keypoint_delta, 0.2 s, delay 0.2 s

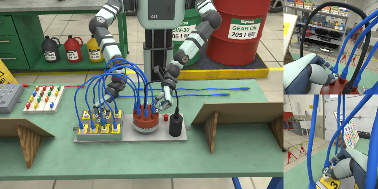R -181 751 760, 14 68 -72, -97 -5 -24, 2, tips 14 29 105, 13 50 106, 5 38 53, -9 36 47. L 35 712 786, -75 52 -41, -50 -3 87, 2, tips 13 -29 104, 13 -51 105, 6 -38 52, -8 -36 47. Base. Camera 856, -1 63 78, 100 2 0

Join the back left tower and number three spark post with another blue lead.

R501503502496500498505500500t502522490i504477490m500500500r500500500 L499511503503504497499504505t500480492i503521491m500500500r500500500 B500500500
